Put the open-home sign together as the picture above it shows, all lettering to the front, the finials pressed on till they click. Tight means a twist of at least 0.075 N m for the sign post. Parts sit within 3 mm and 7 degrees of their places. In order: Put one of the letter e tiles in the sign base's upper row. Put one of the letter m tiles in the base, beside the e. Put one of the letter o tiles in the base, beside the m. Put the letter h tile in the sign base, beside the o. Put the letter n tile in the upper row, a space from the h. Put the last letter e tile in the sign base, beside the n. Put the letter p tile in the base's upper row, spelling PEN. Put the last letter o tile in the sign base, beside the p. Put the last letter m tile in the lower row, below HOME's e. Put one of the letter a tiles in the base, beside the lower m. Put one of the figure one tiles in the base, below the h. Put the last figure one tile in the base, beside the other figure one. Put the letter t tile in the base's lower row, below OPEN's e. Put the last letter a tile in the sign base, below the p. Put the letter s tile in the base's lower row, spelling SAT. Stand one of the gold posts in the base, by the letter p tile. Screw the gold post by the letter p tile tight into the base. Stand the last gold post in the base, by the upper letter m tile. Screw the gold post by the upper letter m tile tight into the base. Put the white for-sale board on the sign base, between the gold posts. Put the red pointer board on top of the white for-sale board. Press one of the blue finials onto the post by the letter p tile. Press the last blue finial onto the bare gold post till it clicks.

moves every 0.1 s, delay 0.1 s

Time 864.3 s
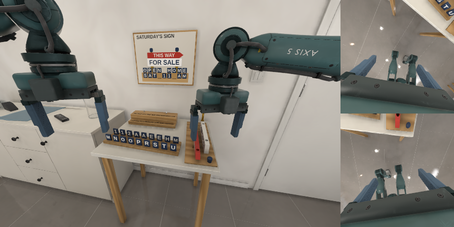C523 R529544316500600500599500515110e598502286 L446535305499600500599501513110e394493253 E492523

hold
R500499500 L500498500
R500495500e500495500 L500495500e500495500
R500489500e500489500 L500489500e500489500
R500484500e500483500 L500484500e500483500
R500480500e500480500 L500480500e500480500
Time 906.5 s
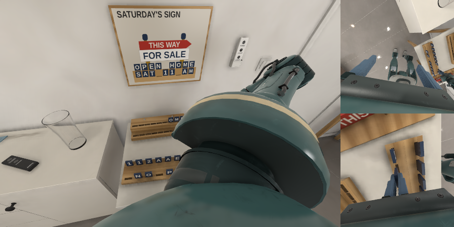C540 R533640338500600500511500401007e583529329 L403527238500600500554501584110e409485166 E442540

R473483532501499497500
R467490539500499496500
R464493540500499496500
R464494540501498497500
R465494540501498497500
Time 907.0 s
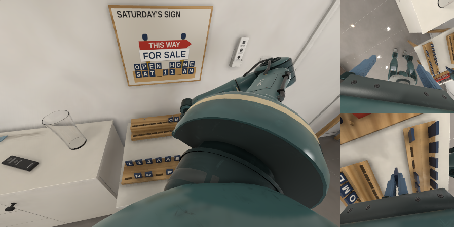C540 R518629354506600500513499401007e576533336 L403527238500600500554501584110e409485165 E442540

R465494540501499496500
R465494540501499496500
R465494540501499497500
R466494540501499497500e458509518
R471500539501499497500
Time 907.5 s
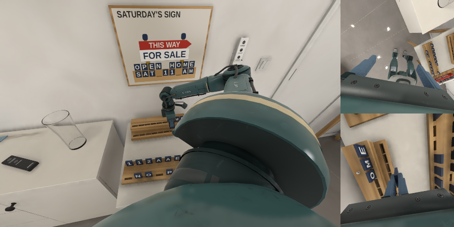C540 R498626377512599501515499401007e557542349 L403527238500600500554501584110e409485165 E442540

R477507538502499498500
R487514530
R495515522
R499511511
R500507503
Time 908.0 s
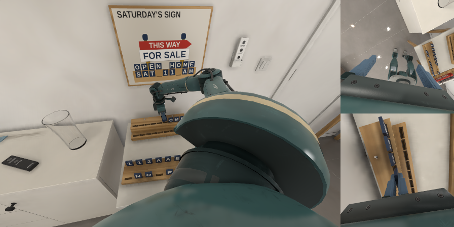C540 R488630394515599502517500401007e538547354 L403527238500600500554501584110e409485165 E442540

hold
R501501500
hold
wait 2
R501501500
R502503500500500499500
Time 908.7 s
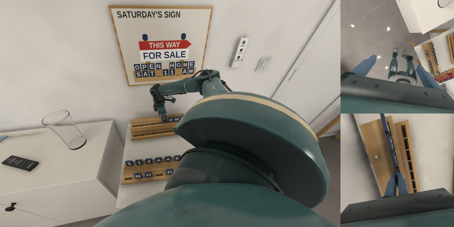C540 R488632395515599503517500401007e537548354 L403527238500600500554501584110e409485165 E442540

R502504500
R501504499
R500504500
R498503500
R498503500499500502500
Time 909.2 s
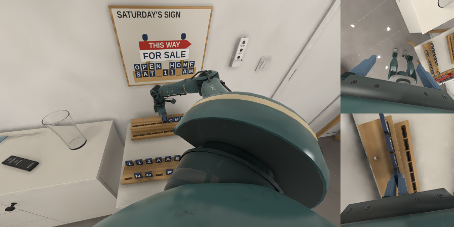C540 R488634395516599503517500401007e536548354 L403527238500600500554501584110e409485165 E442540

R500504500499500504500
R502504500499500506500
R502504500499499507500
R502504500499500507500
R502504500499500506500
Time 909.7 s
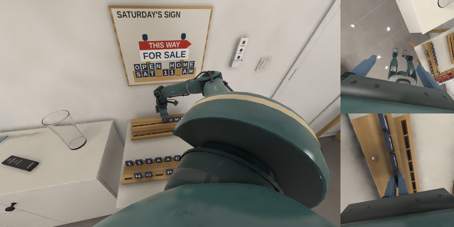C540 R489636395507600501517500402007e539549354 L403527238500600500554501584110e409485165 E442540

R502503500499500505500
R501502500
R500501500500500501500
hold
hold
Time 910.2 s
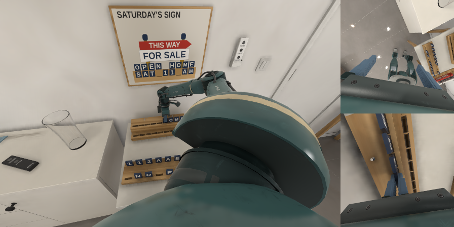C540 R489637395500600500517500401007e542548353 L403527238500600500554500584110e409485166 E442540

R500501500500500500520
hold
hold
hold
hold
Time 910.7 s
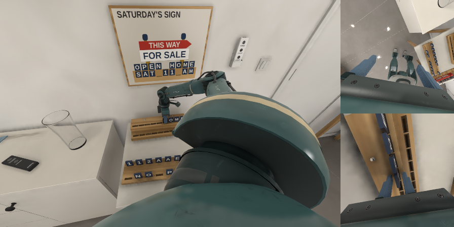C540 R489637395500600500517500401027e542548353 L403527238500600500554501584110e409485165 E442540

hold
R500496500
R500486500
R498480497
R495482488
R492489476
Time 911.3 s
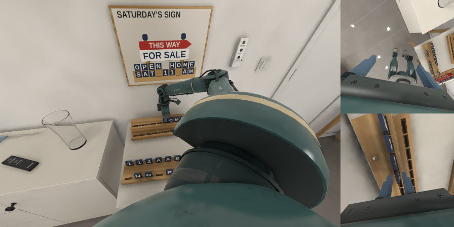C540 R489632394500600500517500401027e544547353 L403527238500600500554501584110e409485165 E442540

R487498463500501500500
R484505455
R483507452499501500500
R482507452
R482507452500501500500
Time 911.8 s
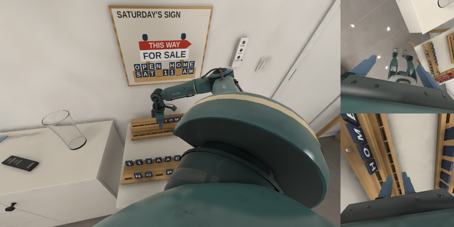C540 R482631374500600500516500401027e548545352 L403527238500600500554501584110e409485165 E442540

R483507451
R483507451e485505503
R482507452499501500500e480504504
R482506452e478508503
R483507451500501500500
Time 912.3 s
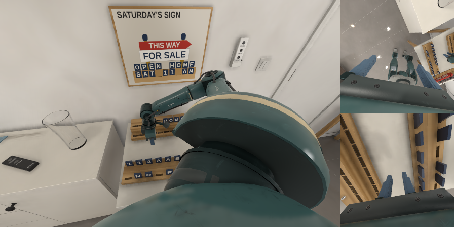C540 R472635347500600500514500401027e541548353 L403527238500600500554501584110e409485165 E442540

R483507452500501500500
R483506452
R482506452499501500500
R484506456
R488505466500501500500
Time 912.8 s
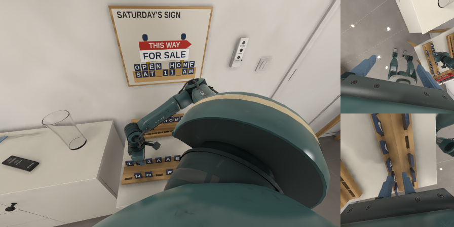C540 R463638320500600500513500401027e525557353 L403527238500600500554501584110e409485165 E442540

R492503478e481506497
R496501490
R499500497
hold
hold
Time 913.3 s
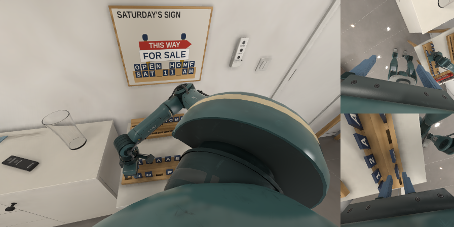C540 R459640309501600500512500401027e516560352 L403527238500600500554501584110e409485165 E442540

hold
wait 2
R500510501
R500519501500500500490
R500522501
R500520501
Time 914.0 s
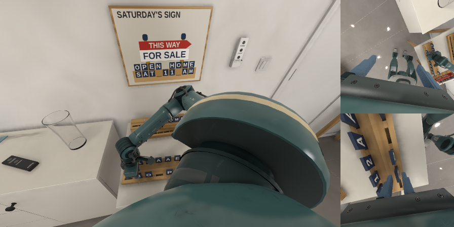C540 R459645309501600500512500401020e516562351 L403527238500600500554501584110e409485165 E442540

R500512500
hold
hold
R500499500500500500483
hold
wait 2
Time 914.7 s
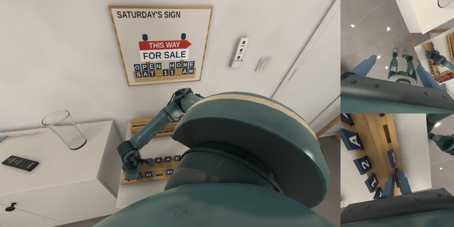C540 R459649309501600500512500401017e515565350 L403527238500600500554501584110e409485165 E442540

hold
hold
R500499500
R500490500
R500479501
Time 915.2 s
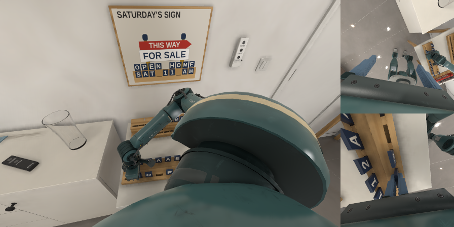C540 R459649309501600500512500401007e515565350 L403527238500600500554501584110e409485165 E442540

R500468504
R500462510
R503471524500500498500
R506483537500499497500
R507491546500499497500
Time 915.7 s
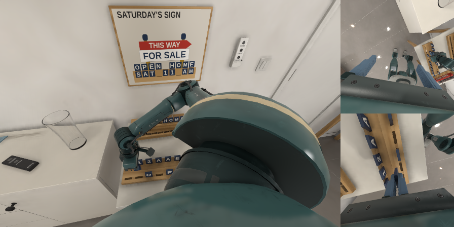C540 R459634315501600500512500401007e521557353 L403527238500600500554500584110e409485166 E442540

R507495550501499497500e517486503
R508497550501499497500e513487502
R507497550501499497500
R507497550501499497500
R507496550501499497500
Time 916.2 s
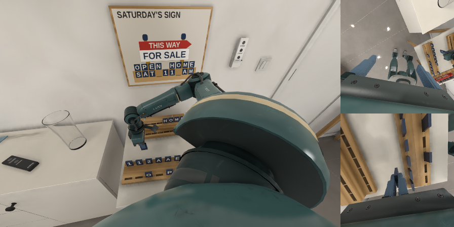C540 R463630342507600501514500401007e530550355 L403527238500600500554500584110e409485165 E442540

R508496550501499497500
R508497550501499497500
R507496550501499497500
R506496550501499497500
R504500547501499497500
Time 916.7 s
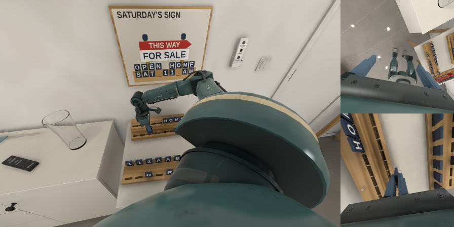C540 R467628370513599502516500401007e530549355 L403527238500600500554501584110e409485165 E442540

R503504543
R500507533
R498509523
R498508512
R499505504
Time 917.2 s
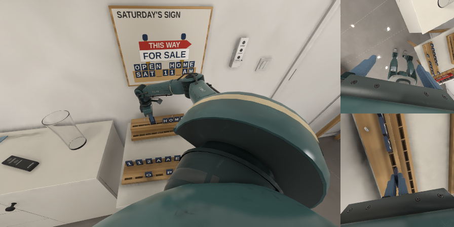C540 R468631391515599502516499401007e522551354 L403527238500600500554501584110e409485165 E442540

R500503500
hold
hold
R500500500500500499500
hold
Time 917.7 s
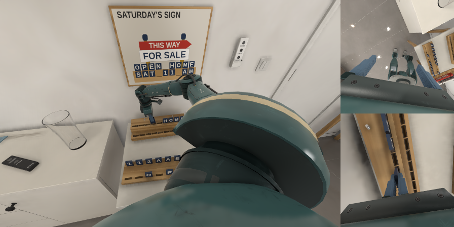C540 R468632392515599503517500401007e521552354 L403527238500600500554501584110e409485165 E442540

hold
hold
hold
R500501499500499501500
R501502498
R501504499
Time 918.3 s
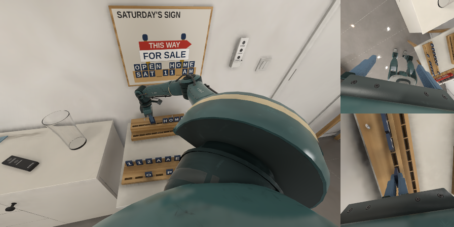C540 R468632391515599503517500402007e521552354 L403527238500600500554501584110e409485165 E442540

R500504500
R498503500
R498503500500500501500
R500504500499500504500
R501504500499500506500
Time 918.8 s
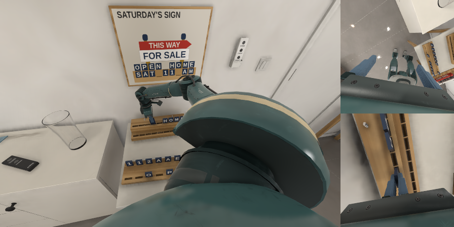C540 R468634391514599503517500402007e521553354 L403527238500600500554501584110e409485165 E442540

R501505500499500507500
R501505500499500507500
R501504500498500507500
R501503500499500506500
hold
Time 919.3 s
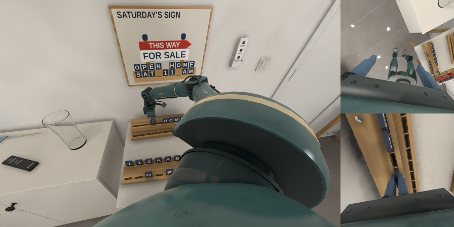C540 R469637391501600500517500402007e527553354 L403527238500600500554501584110e409485165 E442540

hold
R500500500500500500520
hold
hold
hold
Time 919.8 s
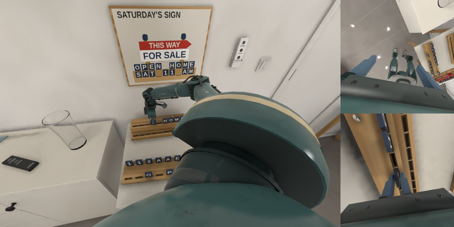C540 R469637391499600500517500402021e528553354 L403527238500600500554501584110e409485165 E442540

hold
R500491500
R501481499
R505480492
R511486483
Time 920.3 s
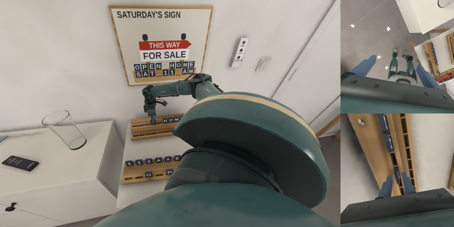C540 R469632391499600500517500401027e530551354 L403527238500600500554501584110e409485165 E442540

R519496473499501500500
R525505463
R529509458500501500500
R530509456500501500500
R529509456499501500500
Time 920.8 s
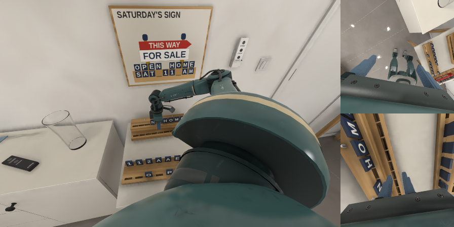C540 R482632372499600501516501401027e547547352 L403527238500600500554501584110e409485165 E442540

R529509457499501500500
R529510457
R530510456499501500500
R530509456499502500500
R529508457
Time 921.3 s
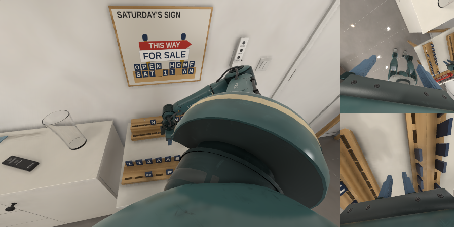C540 R497637351499600500514500401027e561542347 L403527238500600500554501584110e409485165 E442540

R524507465500501499500
R517506474
R510503485
hold
hold
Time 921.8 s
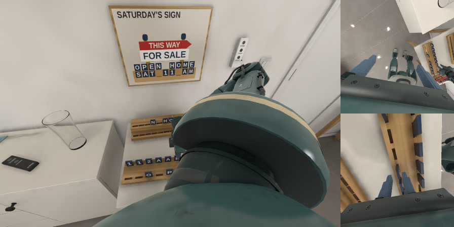C540 R508640334500600500512500401027e567538344 L403527238500600500554501584110e409485165 E442540

hold
hold
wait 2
R499510499
R499520499500501500490
R500522499
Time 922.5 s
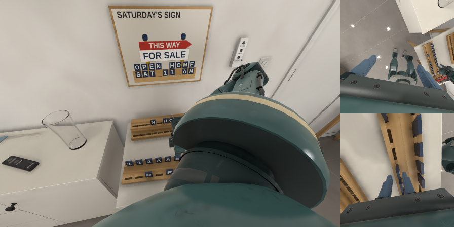C540 R508642334500600500512500401027e566539344 L403527238500600500554501584110e409485166 E442540

R500520499
R500512500
hold
hold
R500500500500499500483
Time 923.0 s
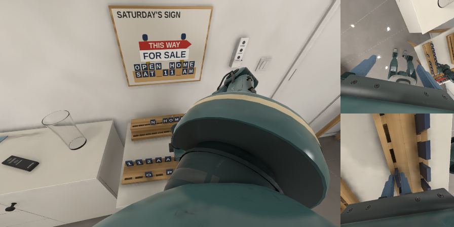C540 R508650333500600500511500401017e562543346 L403527238500600500554501584110e409485165 E442540

hold
hold
hold
R500498500
R499488500
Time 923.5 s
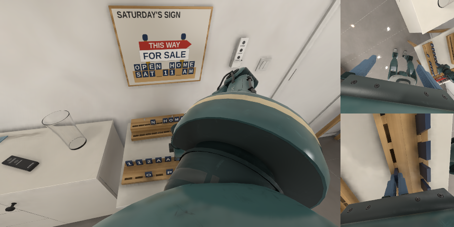C540 R508650333500600500512500401007e562543346 L403527238500600500554501584110e409485165 E442540

R498477501
R496468504
R490464510
R479473521500500498500
R469485531500499497500
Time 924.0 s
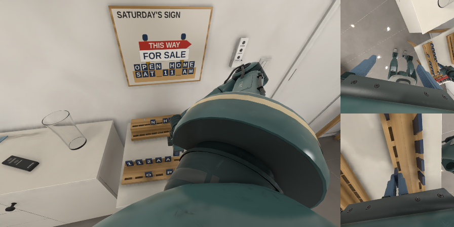C540 R506637336500600500512500401007e567538344 L403527238500600500554501584110e409485165 E442540

R464492535501499496500
R463494537501499496500e468514516
R463495537501499497500e464512514
R462494538501499497500e461509513
R464496536501499497500
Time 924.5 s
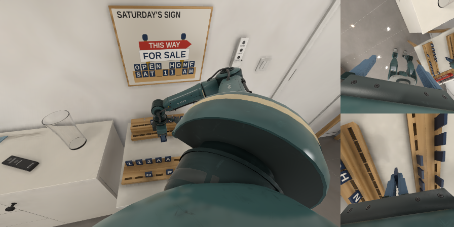C540 R486631355506600501514500401007e552545351 L403527238500600500554501584110e409485165 E442540

R463495537501499497500
R463495537501499497500
R464495537501498497500
R468498537501499497500
R474503537502499498500
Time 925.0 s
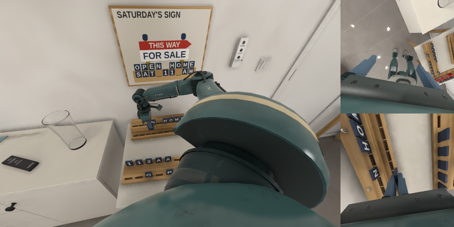C540 R466628375513599501516499401007e528550355 L403527238500600500554501584110e409485165 E442540

R483506532502499499500
R492508524
R498508514
R500506505
hold
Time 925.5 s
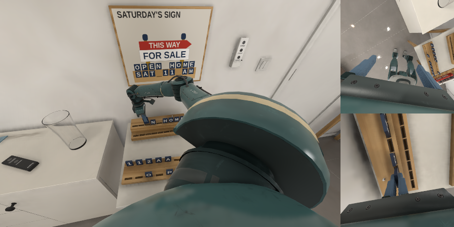C540 R458631389515599502517500401007e512553353 L403527238500600500554501584110e409485165 E442540

hold
R501501500
hold
hold
hold
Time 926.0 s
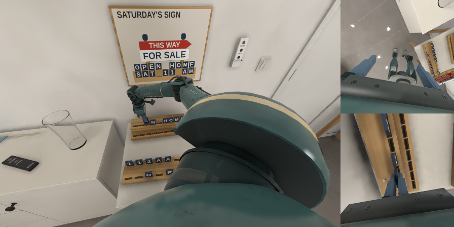C540 R458631389515599503517500401007e512554353 L403527238500600500554501584110e409485165 E442540

R500501499
R501504499499500499500
R501505500
R500505500
R500504500
R499503500
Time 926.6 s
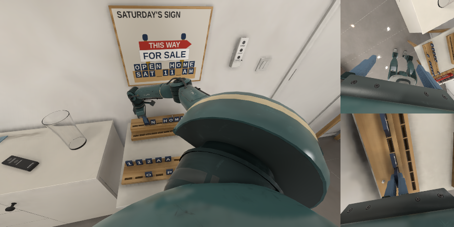C540 R458634389516599502517499401007e511555352 L403527238500600500554501584110e409485165 E442540

R499503500500500502500
R500504500500500504500
R501504500499500506500
R501504500499500506500
R502505500499500506500
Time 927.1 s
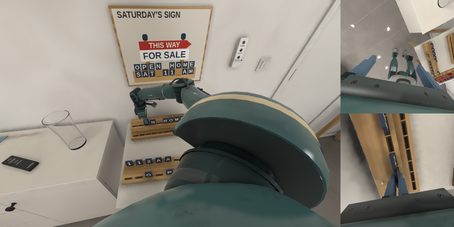C540 R458636389509600501517500401007e514555353 L403527238500600500554501584110e409485165 E442540

R502504500499500507500
R501503500499500506500
hold
hold
R500500500500500500520
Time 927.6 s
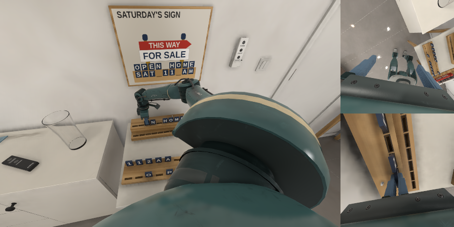C540 R458637389500600500517500401007e519556353 L403527238500600500554501584110e409485165 E442540

hold
hold
hold
hold
R501491500
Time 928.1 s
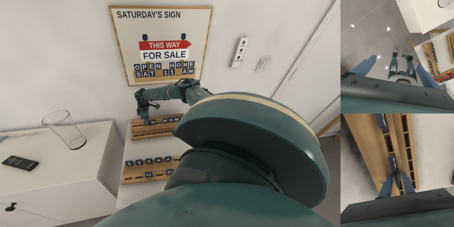C540 R458637389500600500517500401027e520556353 L403527238500600500554501584110e409485165 E442540

R501480499
R504480492
R509487481500501500500
R516495468
R522503458499501500500
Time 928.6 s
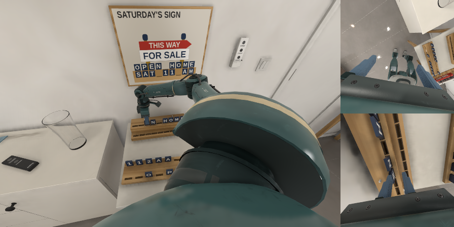C540 R462629383500600500516500401027e526552354 L403527238500600500554501584110e409485165 E442540

R524507452499501500500
R524508451
R524508452500501500500
R525508451
R525508451499501500500
